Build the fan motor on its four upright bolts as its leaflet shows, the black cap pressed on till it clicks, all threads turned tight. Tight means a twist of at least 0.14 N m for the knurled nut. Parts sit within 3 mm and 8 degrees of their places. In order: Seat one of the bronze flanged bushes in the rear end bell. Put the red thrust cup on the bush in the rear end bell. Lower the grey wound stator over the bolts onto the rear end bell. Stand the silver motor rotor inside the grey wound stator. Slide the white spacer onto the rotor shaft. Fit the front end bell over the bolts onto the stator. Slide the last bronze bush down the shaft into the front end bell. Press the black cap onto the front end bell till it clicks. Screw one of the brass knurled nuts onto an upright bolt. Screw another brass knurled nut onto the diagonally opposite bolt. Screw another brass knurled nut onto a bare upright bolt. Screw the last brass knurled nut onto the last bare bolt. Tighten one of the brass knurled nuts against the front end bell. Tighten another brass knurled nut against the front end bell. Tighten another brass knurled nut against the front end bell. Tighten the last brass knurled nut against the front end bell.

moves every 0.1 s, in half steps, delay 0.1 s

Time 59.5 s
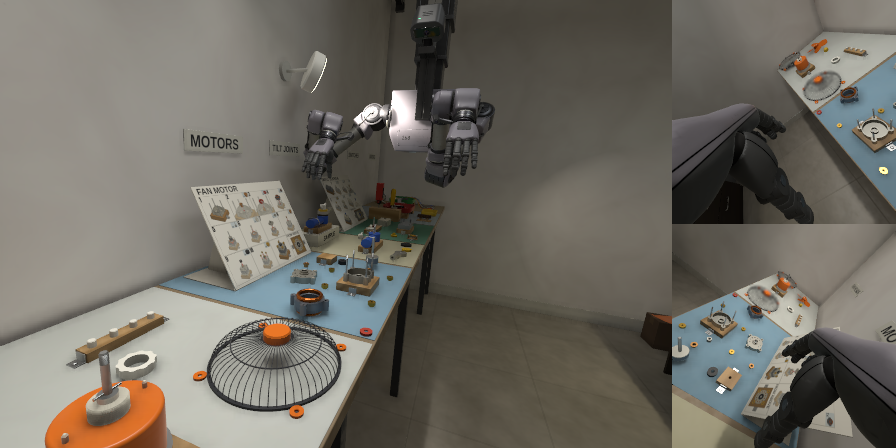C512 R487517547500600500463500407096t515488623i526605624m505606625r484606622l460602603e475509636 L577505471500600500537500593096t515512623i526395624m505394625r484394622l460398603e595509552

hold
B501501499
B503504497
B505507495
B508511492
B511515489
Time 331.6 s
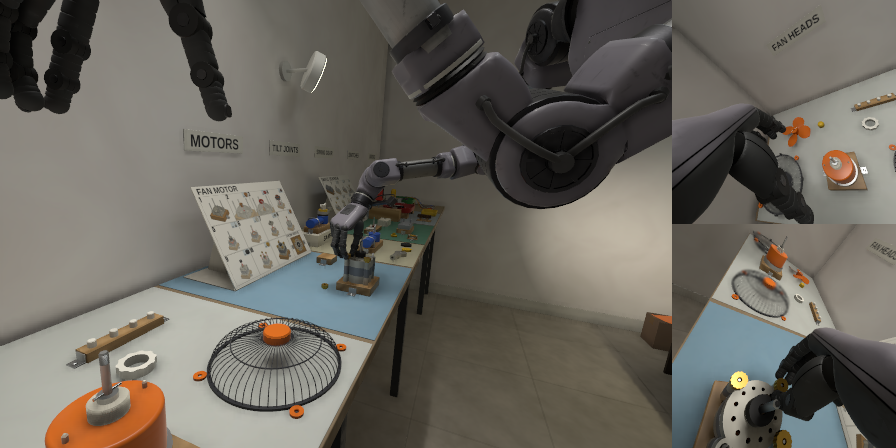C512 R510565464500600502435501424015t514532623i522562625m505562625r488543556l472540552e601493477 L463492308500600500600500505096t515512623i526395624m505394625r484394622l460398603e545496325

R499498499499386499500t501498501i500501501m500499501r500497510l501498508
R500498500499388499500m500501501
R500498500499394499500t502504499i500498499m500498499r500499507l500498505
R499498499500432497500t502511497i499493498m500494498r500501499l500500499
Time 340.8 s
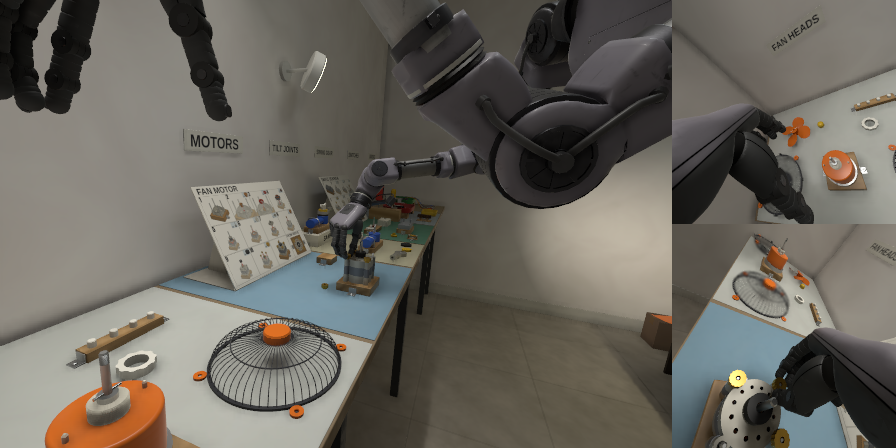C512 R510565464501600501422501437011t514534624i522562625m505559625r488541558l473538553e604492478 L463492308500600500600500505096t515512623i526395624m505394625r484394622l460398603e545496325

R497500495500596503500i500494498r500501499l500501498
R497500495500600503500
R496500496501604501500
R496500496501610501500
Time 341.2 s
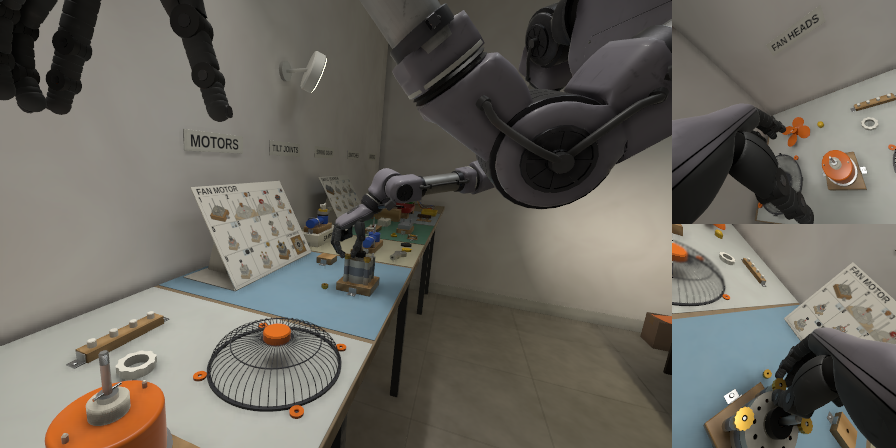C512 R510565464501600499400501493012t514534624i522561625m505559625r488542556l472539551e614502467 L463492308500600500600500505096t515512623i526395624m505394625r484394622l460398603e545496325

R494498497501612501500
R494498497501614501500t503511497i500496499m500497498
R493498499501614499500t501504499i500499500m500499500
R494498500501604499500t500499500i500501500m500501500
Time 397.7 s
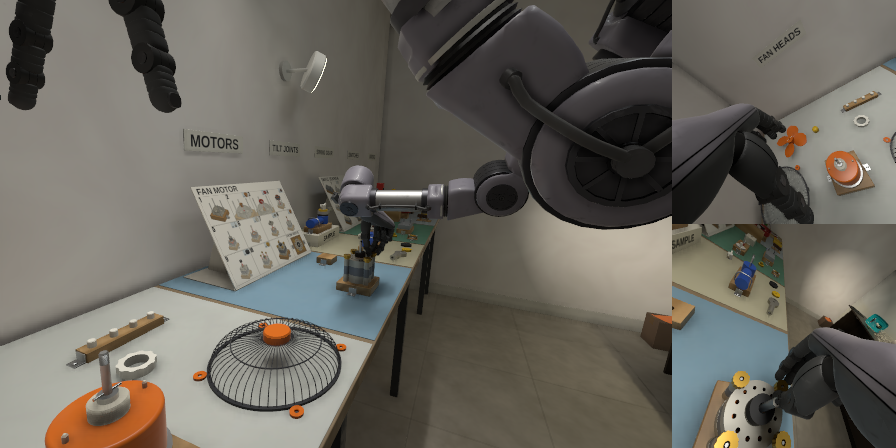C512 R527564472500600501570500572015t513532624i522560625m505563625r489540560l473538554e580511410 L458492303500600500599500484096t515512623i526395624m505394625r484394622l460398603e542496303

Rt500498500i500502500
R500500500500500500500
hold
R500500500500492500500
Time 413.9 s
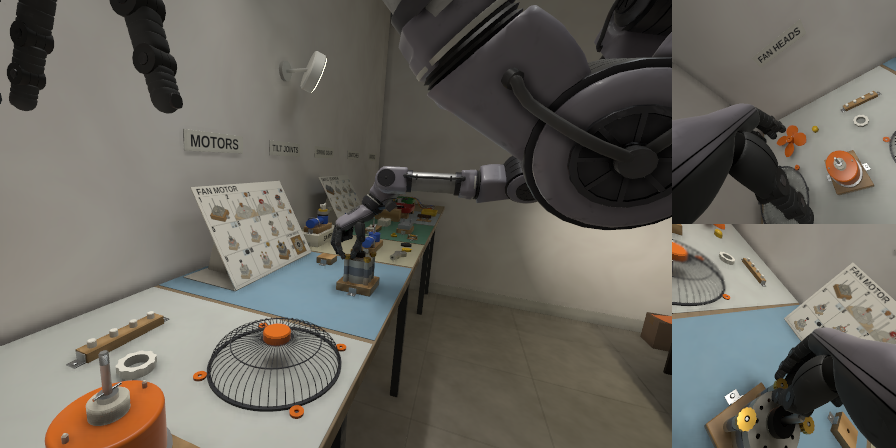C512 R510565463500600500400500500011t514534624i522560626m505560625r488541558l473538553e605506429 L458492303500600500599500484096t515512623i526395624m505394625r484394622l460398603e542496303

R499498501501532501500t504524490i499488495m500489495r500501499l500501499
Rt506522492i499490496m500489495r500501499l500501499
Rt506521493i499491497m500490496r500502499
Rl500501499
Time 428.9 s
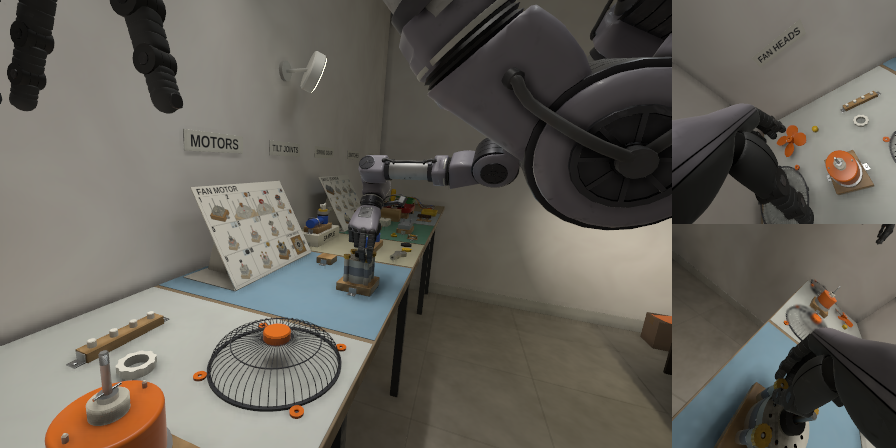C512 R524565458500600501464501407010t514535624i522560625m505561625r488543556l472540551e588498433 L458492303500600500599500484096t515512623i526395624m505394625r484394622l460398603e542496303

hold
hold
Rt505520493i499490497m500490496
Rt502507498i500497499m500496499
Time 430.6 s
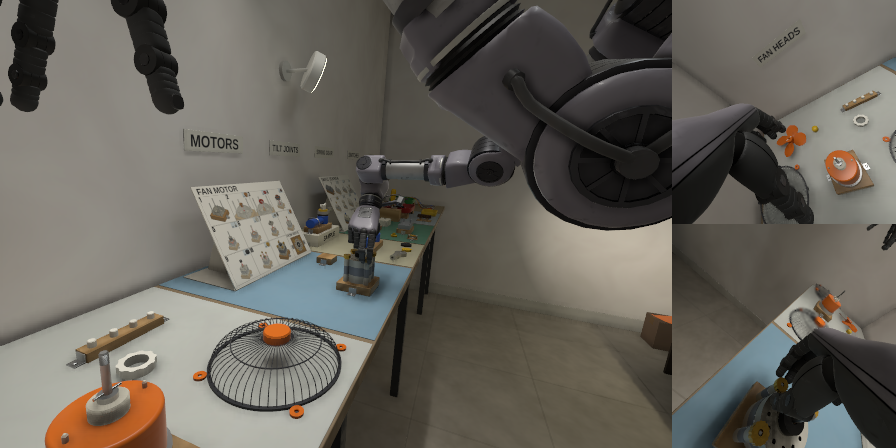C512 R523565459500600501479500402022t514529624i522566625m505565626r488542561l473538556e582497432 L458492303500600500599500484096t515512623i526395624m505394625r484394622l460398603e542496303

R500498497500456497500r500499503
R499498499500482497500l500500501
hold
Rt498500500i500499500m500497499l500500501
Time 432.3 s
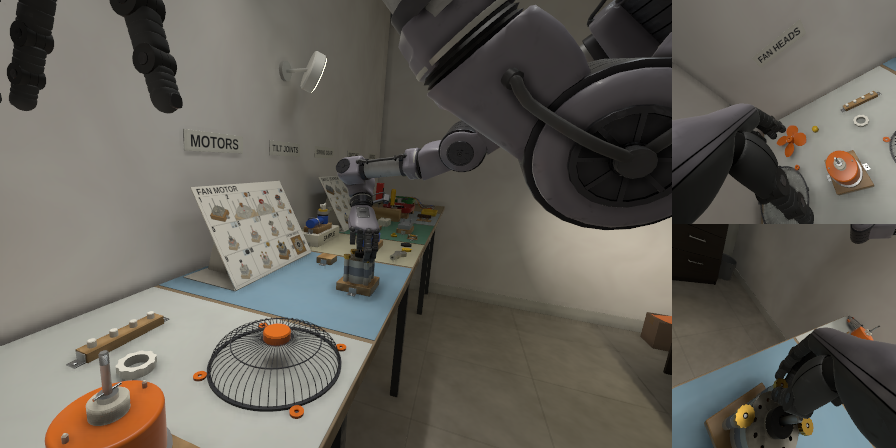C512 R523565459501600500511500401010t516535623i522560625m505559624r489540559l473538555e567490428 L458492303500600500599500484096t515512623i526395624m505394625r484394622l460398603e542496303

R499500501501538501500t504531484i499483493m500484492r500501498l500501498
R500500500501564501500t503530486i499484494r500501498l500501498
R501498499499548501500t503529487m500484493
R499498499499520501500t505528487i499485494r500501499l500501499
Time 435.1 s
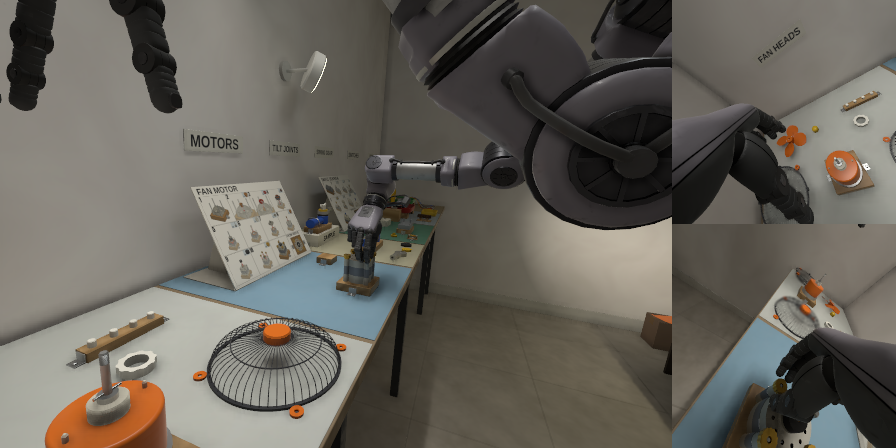C512 R523565458501600500453500412025t515527624i522567625m505566625r489541564l473538558e594499434 L458492303500600500599500484096t515512623i526395624m505394625r484394622l460398603e542496303

R500484500
R499466501
R492454515500506500500
R486448531500514500500
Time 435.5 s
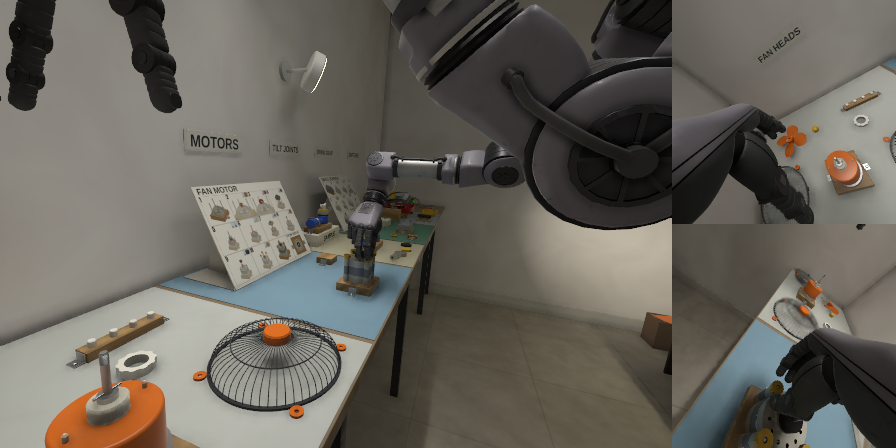C512 R523561458501600500453500412024t515527625i522567625m505566625r489540566l473538559e595498436 L458492303500600500599500484096t515512623i526395624m505394625r484394622l460398603e542496303

R480442546500524500500
R475444558500530500500
R471466563499530501500
R471494560501528501500
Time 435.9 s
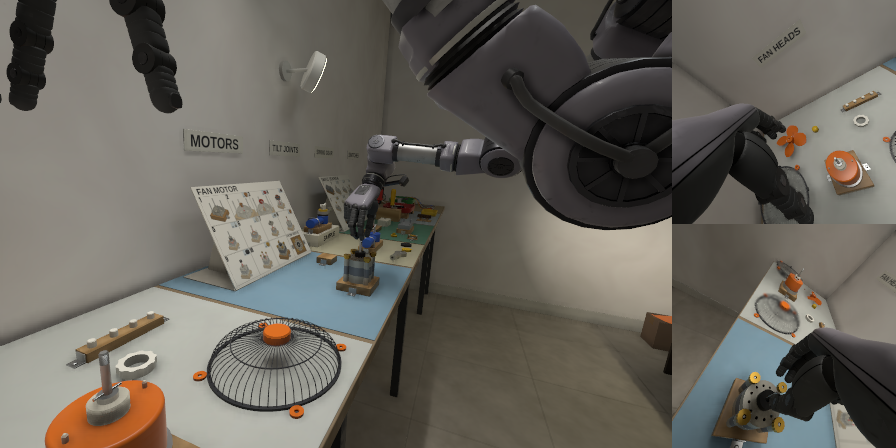C512 R520551466501600500442501419024t515527625i522567625m505566625r489540566l473538559e594492440 L458492303500600500599500484096t515512623i526395624m505394625r484394622l460398603e542496303

R480532541501520501500
R491560522500510500500
R497560506500504500500
R499540499
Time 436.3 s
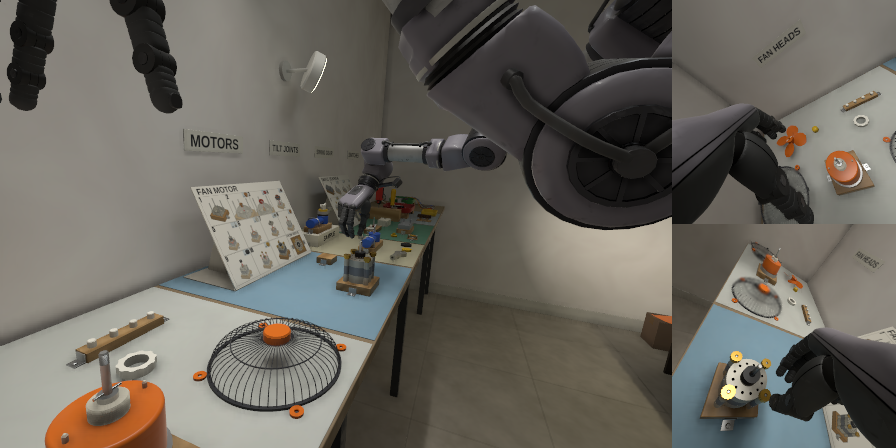C512 R515555477500600499428500431024t515527625i522567625m505566625r489540566l473538559e583489439 L458492303500600500599500484096t515512623i526395624m505394625r484394622l460398603e542496303

R500522500503500500500
hold
hold
hold
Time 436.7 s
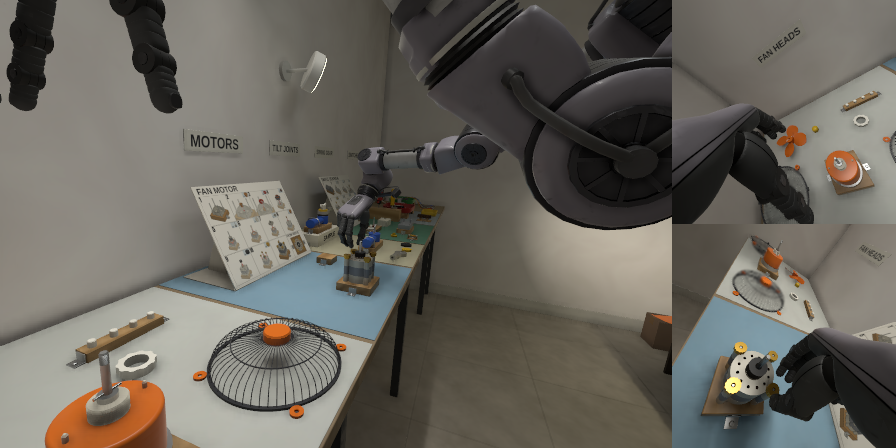C512 R515560477500600500428500431024t515527625i522567625m505566625r489540566l473538559e579488437 L458492303500600500599500484096t515512623i526395624m505394625r484394622l460398603e542496303

R501510499
R501520499
R501524499
R501522499
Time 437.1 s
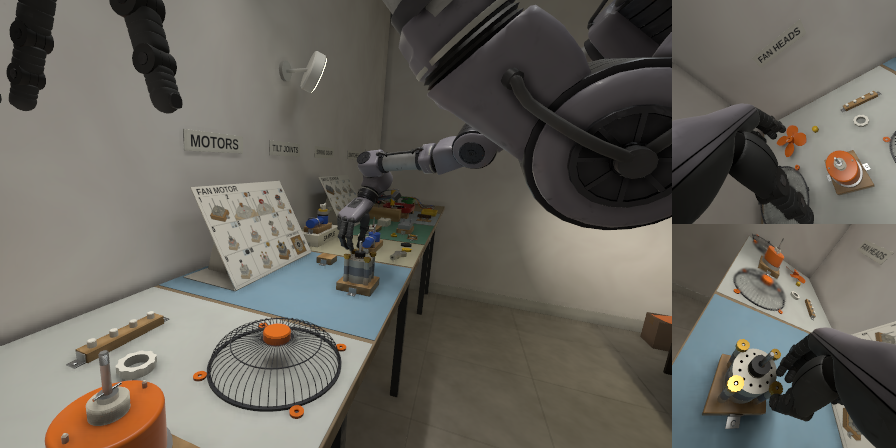C512 R515562477500600500428500431024t515527625i522567625m505566625r489540566l473538559e578488437 L458492303500600500599500484096t515512623i526395624m505394625r484394622l460398603e542496303

R501512499
hold
hold
Rt500503500i500498500m500498500
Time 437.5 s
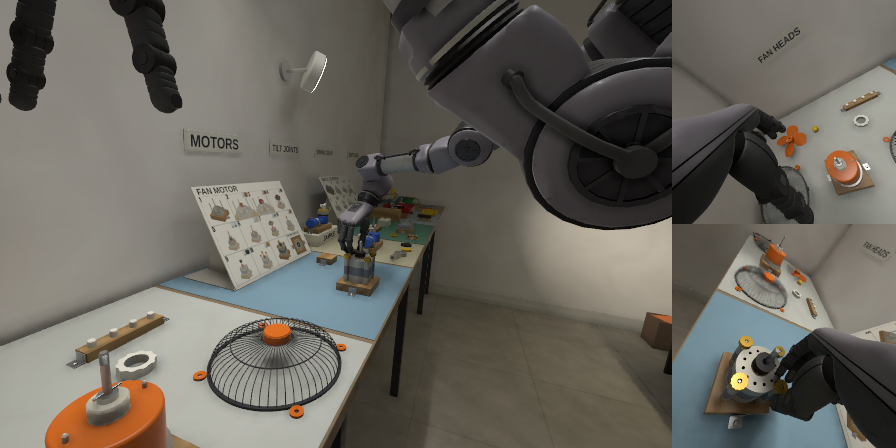C512 R515565477500600500428500431024t515527625i522567625m505566625r489540566l473538559e575487436 L458492303500600500599500484096t515512623i526395624m505394625r484394622l460398603e542496303

Rt500506500i500495500m500495500
Rt500506500i500495500
Rt500506500i499495500m500495500
Rt500500499i500495500m500495500
Rt502514495i500494498m500494497r500500499l500500499
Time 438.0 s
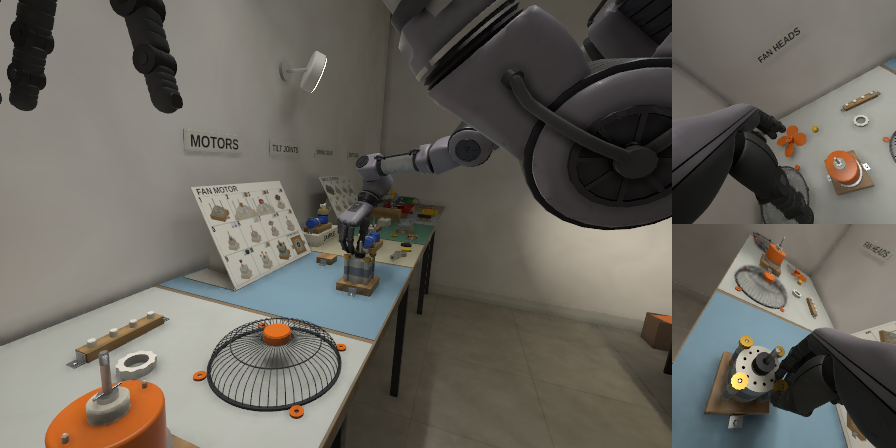C512 R515565477500600500428500431015t515532625i522561625m505562625r489540566l473538559e575487436 L458492303500600500599500484096t515512623i526395624m505394625r484394622l460398603e542496303

Rt503527489i499489495m500489494r500500497l500500497
Rt504533485i499487494m500488493
Rt504534484i499486494m500486493r500500497
Ri499485494m500485492r500500497l500500498
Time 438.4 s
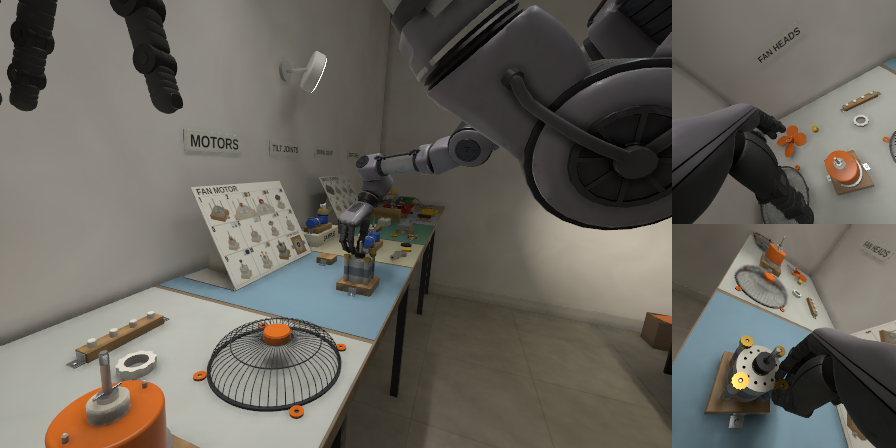C512 R516565477500600500428500431010t515534624i522559625m505560625r489540563l473538556e575487436 L458492303500600500599500484096t515512623i526395624m505394625r484394622l460398603e542496303

Rt504533484l500500498
Rr500500497l500500498
Rt504532485i499486494l500501498
R497500500500504500500t504531486m500486493r500501497l500501498
R499500501500520500500
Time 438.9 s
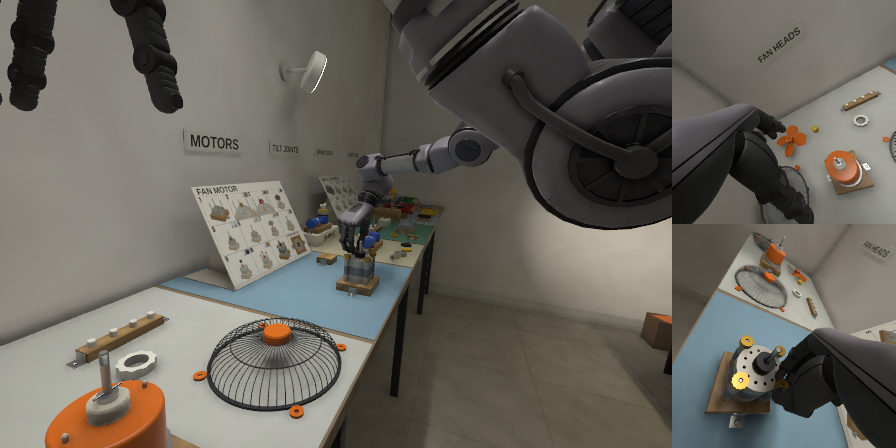C512 R516565477500600500428500431010t515534624i522559625m505560625r489540559l473538554e575487436 L458492303500600500599500484096t515512623i526395624m505394625r484394622l460398603e542496303

R497500500500536500500t503530487i499487495m500487494r500501498l500501498
R497500500500542500500t503529487r500501498
R497498500500540500500i499488495r500501499
R497498500500526503500t506529487r500501499l500501499
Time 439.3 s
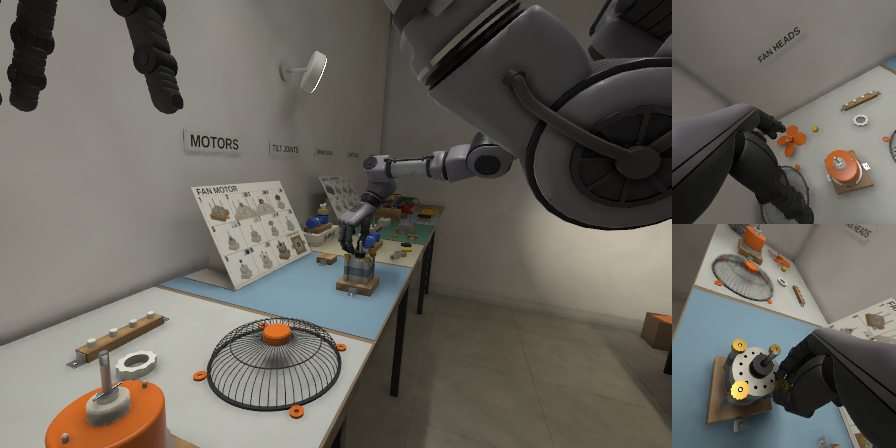C512 R516565477501600500415501448010t513534624i521559624m505561625r488542557l472539552e588494437 L458492303500600500599500484096t515512623i526395624m505394625r484394622l460398603e542496303

Ri499489496m500486493
hold
hold
R496498502500518500500
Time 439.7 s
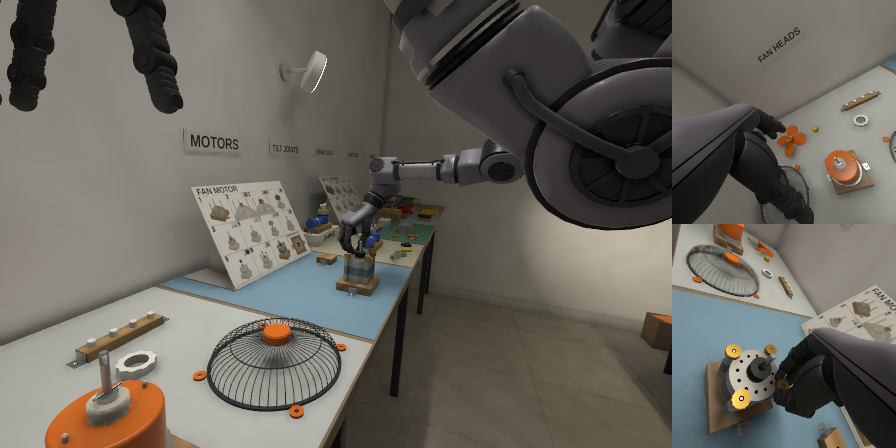C512 R516565476500600500409500458010t512534624i521558624m505561625r488543556l472540551e594496437 L458492303500600500599500484096t515512623i526395624m505394625r484394622l460398603e542496303

R496498502500532500500
R497498500501526501500t508528488
hold
hold
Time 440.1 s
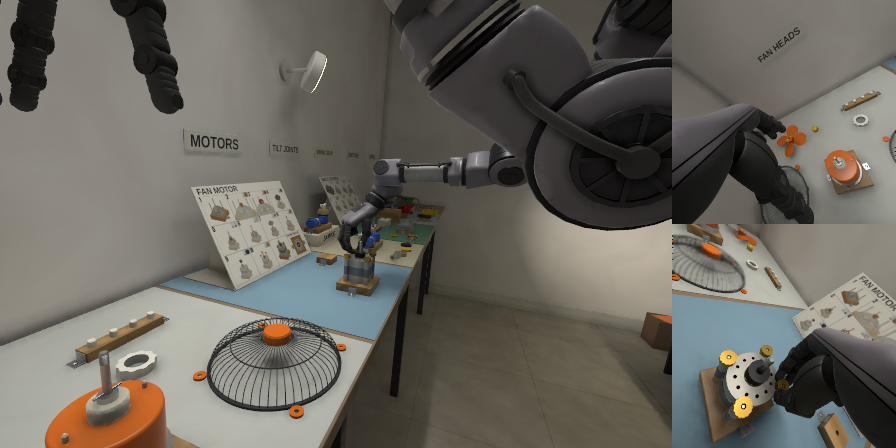C512 R515565476500600500404500472010t512534624i521558624m505561625r488543556l472540551e599498437 L458492303500600500599500484096t515512623i526395624m505394625r484394622l460398603e542496303

R496498502500500500500
hold
hold
R497500500500518500500
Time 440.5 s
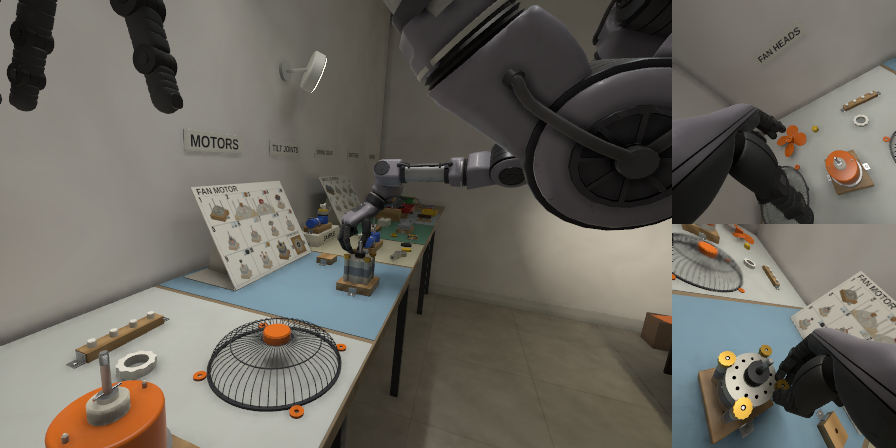C512 R515565476500600500404500473010t513534624i521558624m505561625r488543556l472540551e599498437 L458492303500600500599500484096t515512623i526395624m505394625r484394622l460398603e542496303

R497500500500532500500
R497498500501524501500
hold
R499498501500502500500
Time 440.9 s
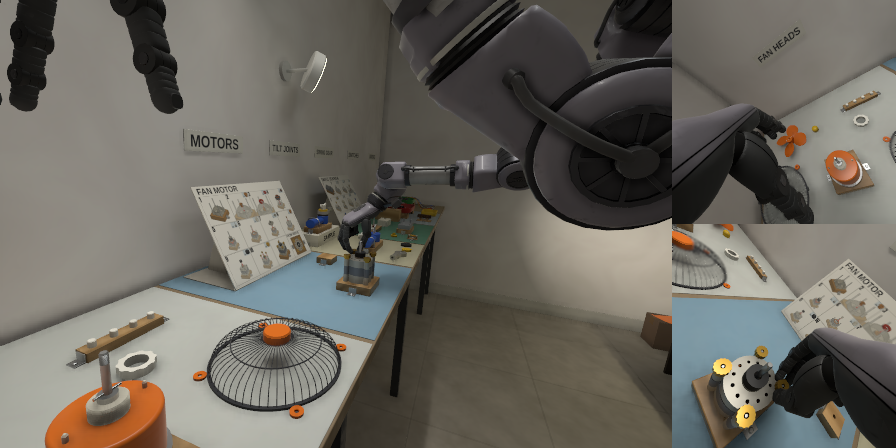C512 R515565476500600500401500487010t513534624i521558624m505561625r488543556l472540551e603499436 L458492303500600500599500484096t515512623i526395624m505394625r484394622l460398603e542496303

hold
Rt506522492i499492497m500489495
Rt502508498i500497499m500496499
Rt500499500i500501500m500501500
hold
R499500501t501500500i500501500
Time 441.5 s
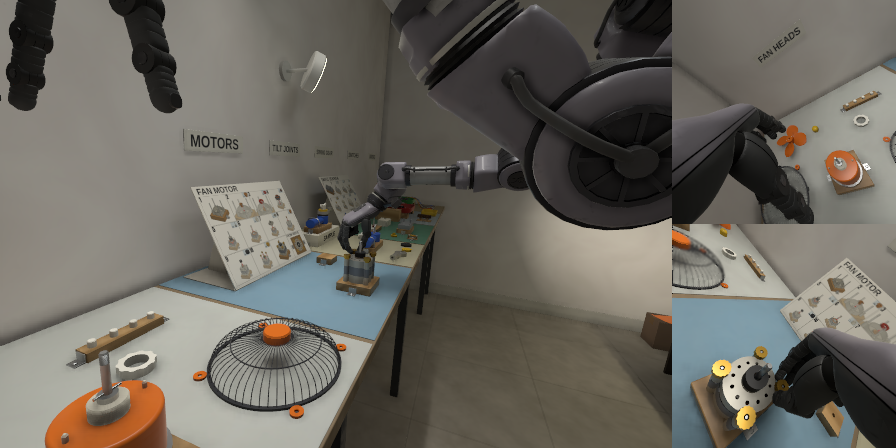C512 R515565476500600500401500488014t512532624i522560625m505562625r488543556l472540551e603499436 L458492303500600500599500484096t515512623i526395624m505394625r484394622l460398603e542496303

Rt501500500i500501500m500501500
Rt501498500i500503500m500503500
Rt500498499i500503500
Rt500498499m500501500
Rt500498500r500499502l500499502
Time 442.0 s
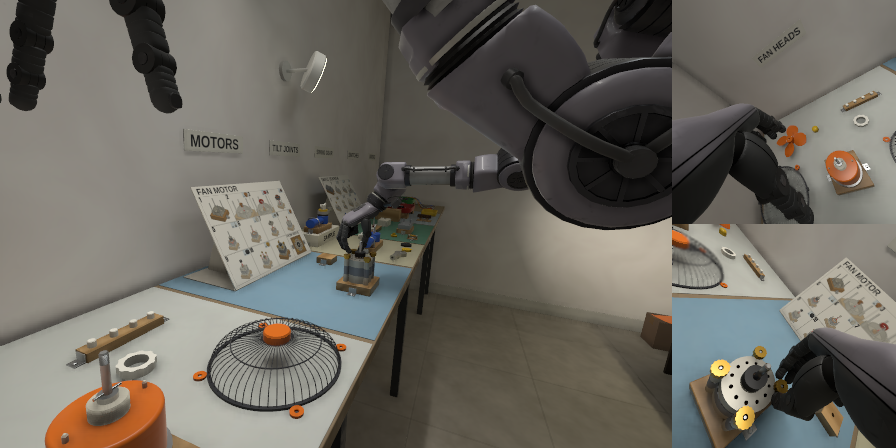C512 R515565476500600500401500488019t513530624i522563625m505565625r488543556l472540551e603499436 L458492303500600500599500484096t515512623i526395624m505394625r484394622l460398603e542496303

R500500500500494500500t501499500i500501500r500498506l500499504
R501502501500466500500r500498508l500499505
R502502504500436500500t502500500i500501500m500501500r500498506l500499505
R500498503500432500500r500499504l500499504
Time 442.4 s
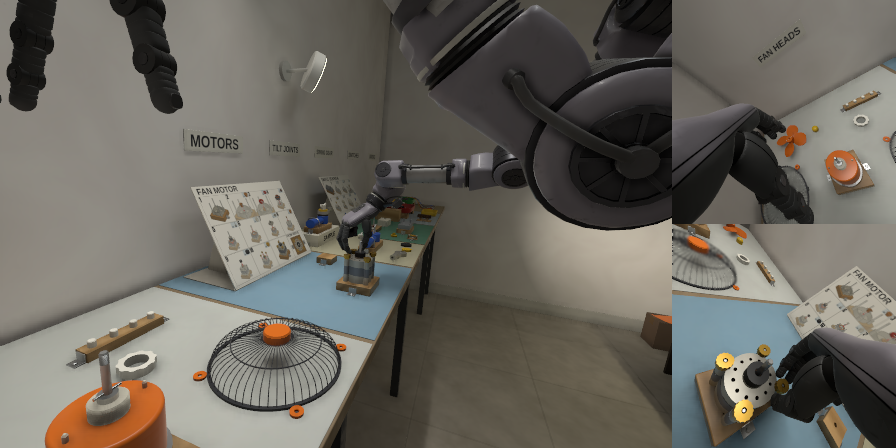C512 R515565477500600500404500471022t514528624i522565625m505564625r489540562l473539555e600498436 L458492303500600500599500484096t515512623i526395624m505394625r484394622l460398603e542496303

R500498497499444499500i500499500r500500502l500499503
R501500499501452499500l500499502
R500498500500462500500r500500501
R499498499500478500500r500500501
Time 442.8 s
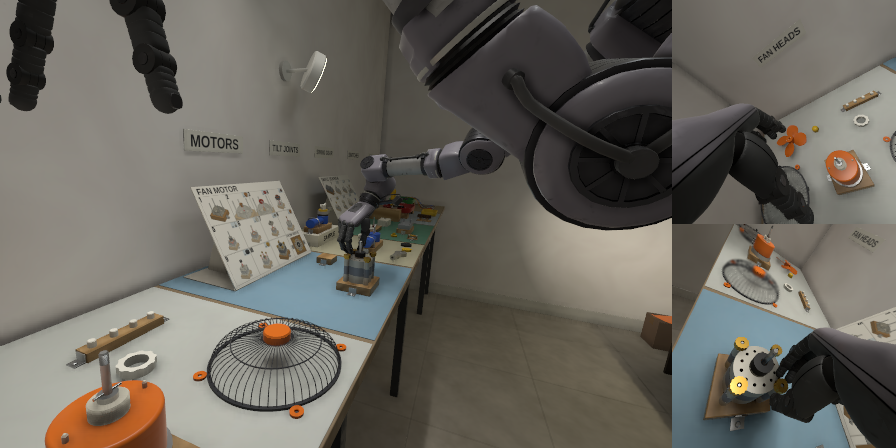C512 R515565477500600500424500435022t515528624i522565625m505565625r489540565l473538559e582491436 L458492303500600500599500484096t515512623i526395624m505394625r484394622l460398603e542496303

R501500499
hold
Rt500501500i500498500m500498500
Rt500503500i500496500m500496500
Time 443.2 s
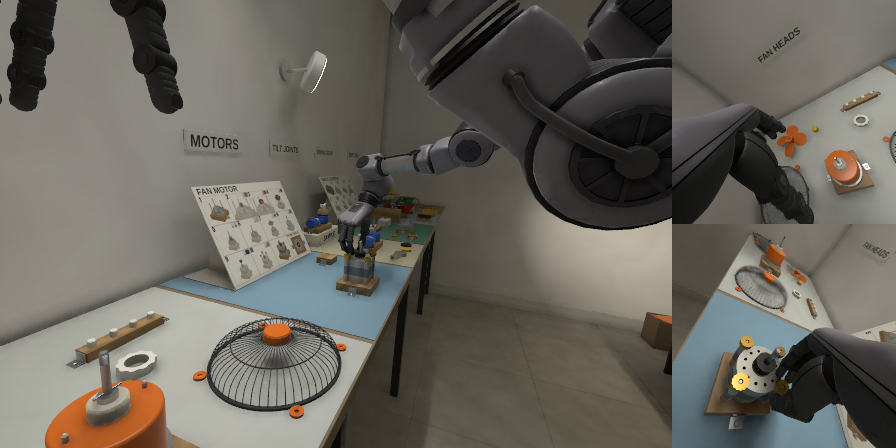C512 R515565476500600500428500431022t515528624i522565625m505565625r489540566l473538559e575487436 L458492303500600500599500484096t515512623i526395624m505394625r484394622l460398603e542496303

Ri500496500
Rt500503500i500495500m500496500
Rt500503500i500496500m500496500
Rt500499500i500499500m500498500
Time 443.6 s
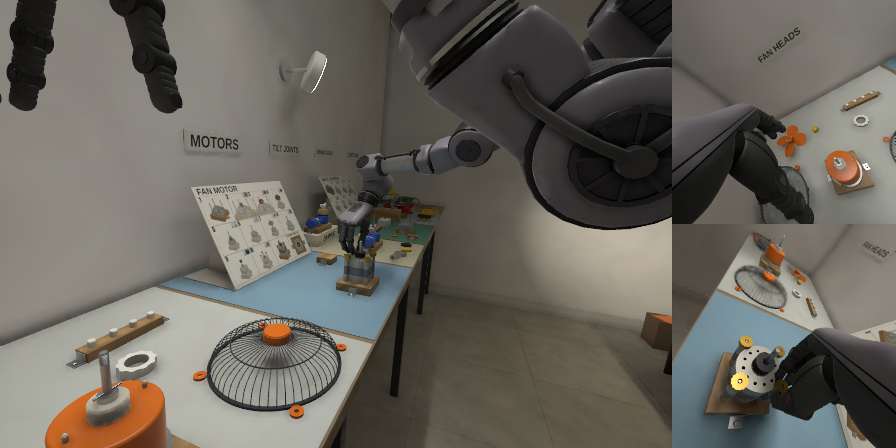C512 R515565477500600500428500431015t515531624i522560625m505561625r489540566l473538559e575487436 L458492303500600500599500484096t515512623i526395624m505394625r484394622l460398603e542496303

Rt501513496i500494497m500495497r500500499
Rt503530488i499486494m500487493r500500497l500500498
Rt506542477i498479490m500480489
Rr500500497l500500497
Rt505540477i498478490m500479489r500500497
